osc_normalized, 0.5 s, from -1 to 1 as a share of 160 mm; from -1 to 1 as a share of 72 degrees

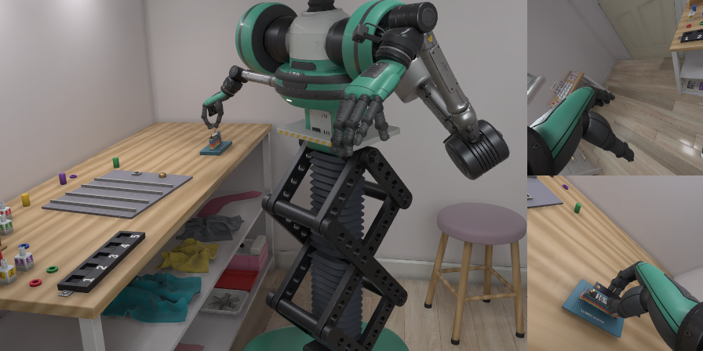R -117 -752 105, 2 -3 -100, 64 -77 4, 9, tips 15 36 124, 23 60 125, 7 59 125, -10 43 56, -22 42 51. L 321 404 333, 0 0 -100, -100 0 0, 96, tips 15 12 123, 21 -106 124, 4 -106 125, -13 -107 122, -28 -104 102. Base. Camera 1012 1027 576, -58 -75 -31, -79 62 -4

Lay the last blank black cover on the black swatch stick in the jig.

[-0.001, 0.008, -0.087, 0.000, 0.000, -0.007, 1.00, 0.000, 0.000, 0.000, 0.000, 0.000, 0.000, 0.000, 0.000, 0.000, 0.000, 0.000, 0.000, 0.000, 0.000, 0.000, 0.000, 0.000, 0.000, 0.000, 0.000, 0.000, -1.00, 0.000, 0.000, 0.000, 0.000, 0.000, 0.000, 0.000, 0.000, 0.000, 0.000, 0.000, 0.000, 0.000, 0.000, 0.000, 0.000, 0.000, 0.000]
